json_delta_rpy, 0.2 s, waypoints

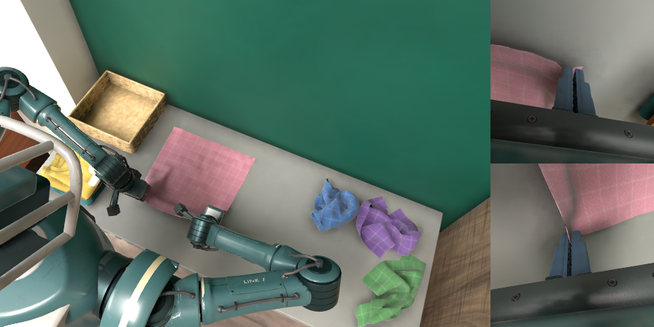R 337 -207 816, 40 6 -91, 92 1 40, 2. L 330 30 817, 14 -11 -98, 0 99 -11, 2. Base. Camera -14 -397 1911, 46 15 -88, 39 -92 5

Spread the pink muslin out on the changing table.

{"right": {"position": {"x": -9.0, "y": 0.0, "z": -9.0}, "rotation": {"roll": 0.0, "pitch": -0.1, "yaw": 0.0}, "grip": 0.00}, "left": {"position": {"x": -9.7, "y": 0.0, "z": -11.0}, "rotation": {"roll": 0.0, "pitch": 1.5, "yaw": 0.0}, "grip": 0.00}, "base": {"forward": 0.0, "left": -0.1, "turn_left": 0.0}}
